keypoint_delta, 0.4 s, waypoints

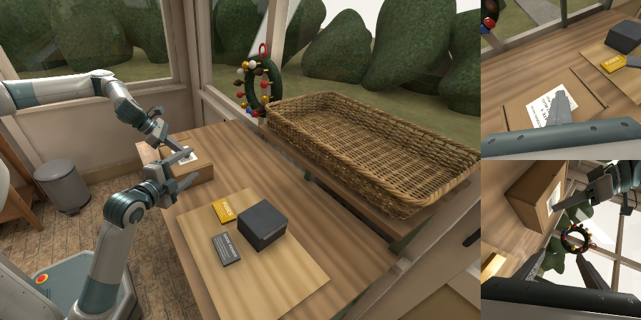R -146 455 569, 43 14 89, -14 -97 22, 80. L -203 535 725, 66 75 8, 11 0 -99, 0. Base. Camera 642, 2 61 79, 100 -3 0

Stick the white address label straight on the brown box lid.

R499500501500500499500500499 L501513498500500500500500500 B500500500
